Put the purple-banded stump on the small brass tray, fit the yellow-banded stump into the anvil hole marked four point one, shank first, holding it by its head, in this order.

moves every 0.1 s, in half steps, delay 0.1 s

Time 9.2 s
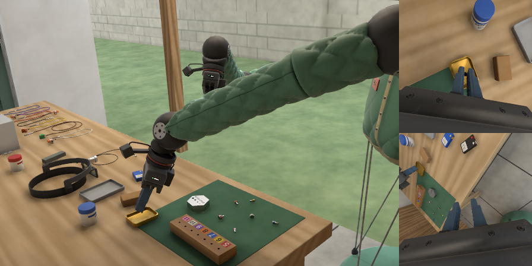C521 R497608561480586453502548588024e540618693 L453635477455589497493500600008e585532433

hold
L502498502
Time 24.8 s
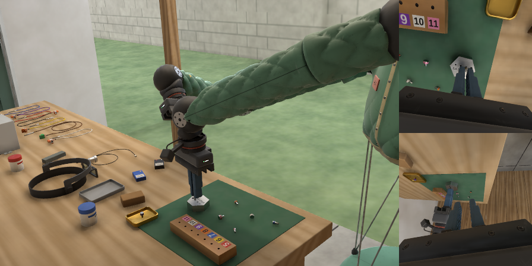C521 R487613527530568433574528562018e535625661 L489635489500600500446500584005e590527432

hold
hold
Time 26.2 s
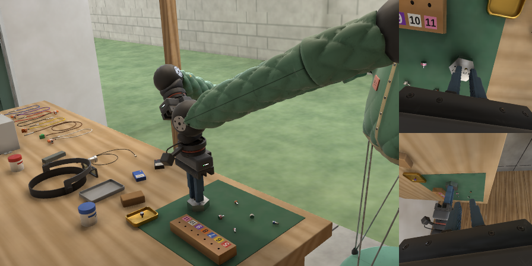C521 R487613527530568433574528562018e535625661 L489638489500600500446500584020e589528432

L504484502
L504464502
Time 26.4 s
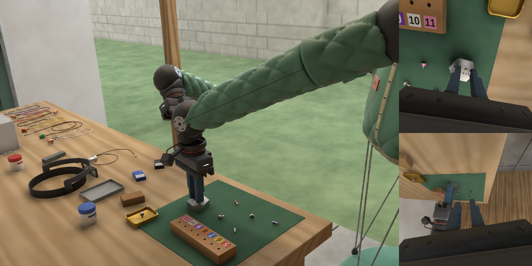C521 R487613527530568433574528562018e535625661 L489638489500600500446500584020e589527432

L510446503499500508540e512492497
L523438506495500518500e531486486
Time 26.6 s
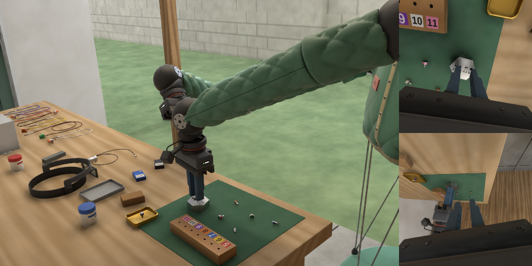C521 R487613527530568433574528562018e535625661 L489635489500600500446500584020e590526432

L531438508494500525500
L533440510494500527500
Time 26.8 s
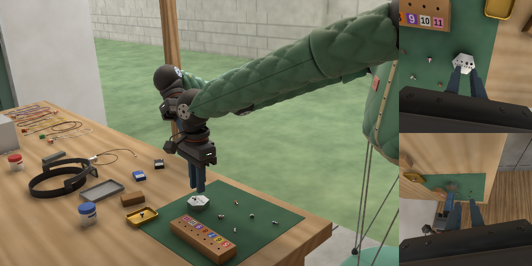C521 R487613527530568433574528562018e535625661 L491628490492600498446497584033e598523429

R502498502 L529454508496500522500
L523466506495500516500
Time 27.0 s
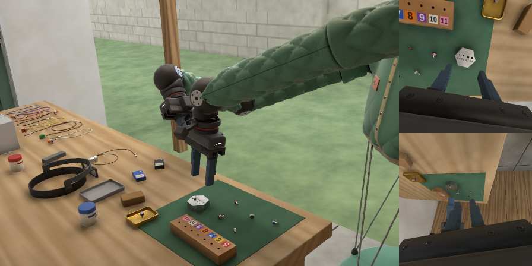C521 R487613527530568433574528562018e535625661 L494622491483598496446494584060e604520427

L514478505497500510500
hold
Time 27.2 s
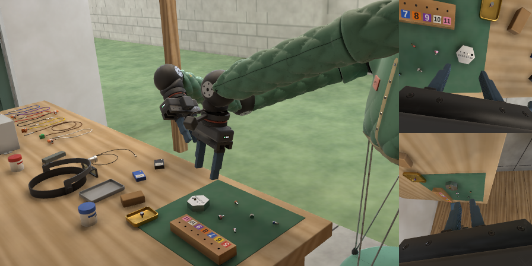C521 R487613527530568433574528562018e535625661 L496620491478597495447492584060e606519426

R502496502
L502496502
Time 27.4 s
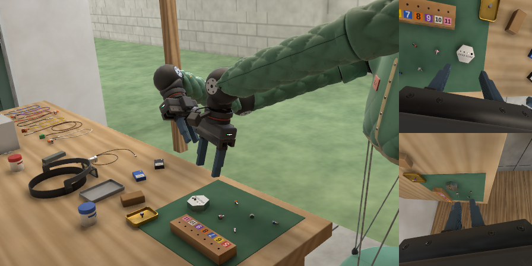C521 R487613527530568433574528562018e535625661 L497619491476597495447492584060e607519426

hold
hold
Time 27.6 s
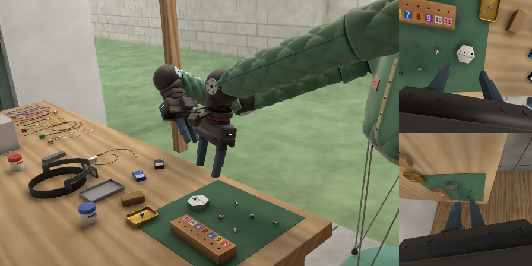C521 R487613527530568433574528562018e535625660 L497619491476597495447492584060e607519426

hold
hold
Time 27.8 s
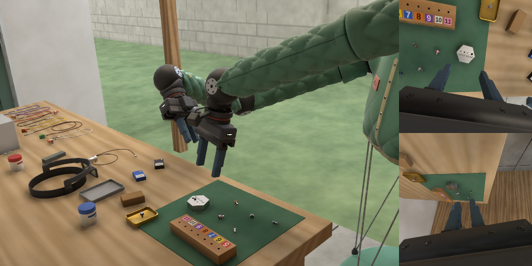C521 R487613527530568433573528562018e535625660 L497619491476597495447492584060e607519426

hold
hold
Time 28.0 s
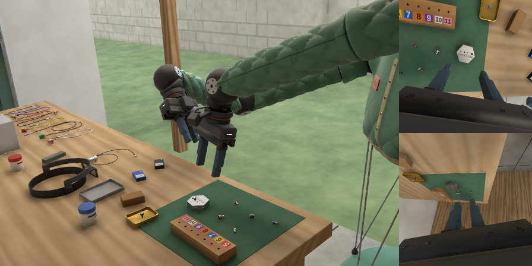C521 R487613527530568433574528562018e535625661 L497619491476597495447492584060e607519426

L502496502
hold
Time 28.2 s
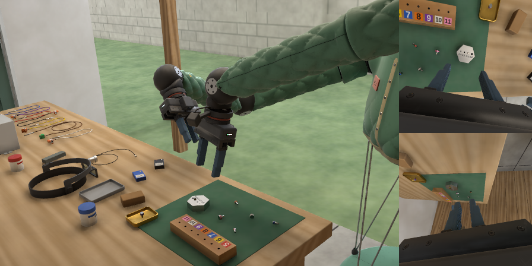C521 R487613527530568433574528562018e535625661 L497619491477597495447492584060e607519426

done
